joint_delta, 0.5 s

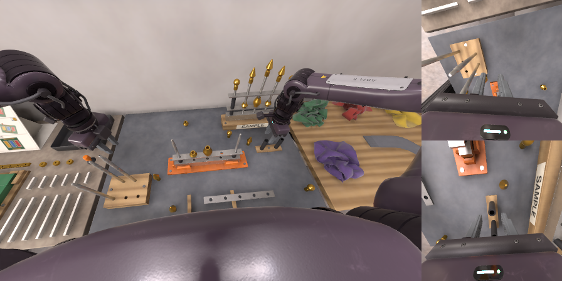R joints 108 56 -127 98 -67 7 41, 476 -327 975, 0 0 -100, 100 -1 0, 43. L joints 136 62 -138 115 -76 16 -151, 427 323 1081, 0 0 -100, 96 -29 1, 27. Torso joints 822. Base. Camera 126 -8 1521, 55 -6 -83, -11 -99 0

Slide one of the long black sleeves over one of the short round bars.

R424493530471527468488460 L502500501500498502500500 T498 B500500500
